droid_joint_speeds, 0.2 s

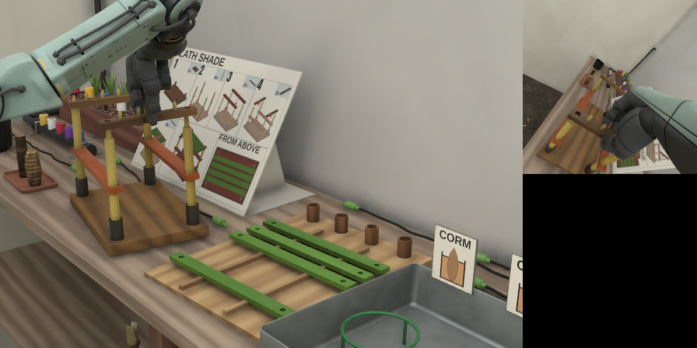R joints 8 43 75 45 -105 -69, 717 55 256, 5 10 -99, 22 97 11, 17, tips 18 37 148, 30 72 150, 8 74 149, -13 52 67. Torso joints 756. Base. Camera 109 -1100 585, 56 76 -33, 80 -60 -1

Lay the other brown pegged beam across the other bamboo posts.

[0.00, 0.05, -0.14, 0.01, -0.01, 0.02, 0.98, 0.000, 0.000, 0.000, 0.000, 0.000, 0.000, 0.000, 0.000, 0.000, 0.000, 0.000, 0.000, 0.000, 0.000, 0.000, 0.00]
